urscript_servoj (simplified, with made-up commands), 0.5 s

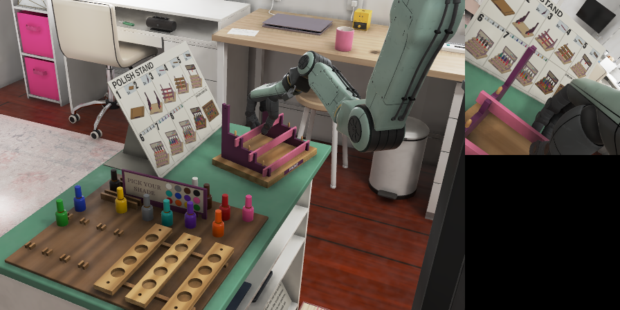R joints 79 12 87 28 -64 -42, 296 -540 104, 8 -9 -99, 75 -65 12, 11, tips 19 40 149, 31 70 150, 9 70 150, -13 51 67. Torso joints 706. Base. Camera 480 900 803, -6 -87 -48, -100 6 2
servoj([1.3706, 0.2067, 1.5134, 0.4824, -1.1124, -0.7407])
rq_move(231)
set_thumb([0.019, 0.040, 0.149])
set_index([0.031, 0.070, 0.150])
set_middle([0.009, 0.070, 0.150])
set_ring([-0.013, 0.051, 0.067])
set_torso([0.706])
set_base([0.000, 0.000, 0.0000])

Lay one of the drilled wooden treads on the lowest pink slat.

servoj([1.3707, 0.2092, 1.5574, 0.4726, -1.1532, -0.7174])
rq_move(227)
set_index([0.031, 0.071, 0.150])
set_middle([0.008, 0.072, 0.149])
set_ring([-0.013, 0.049, 0.079])
set_base([0.000, 0.000, -0.0005])
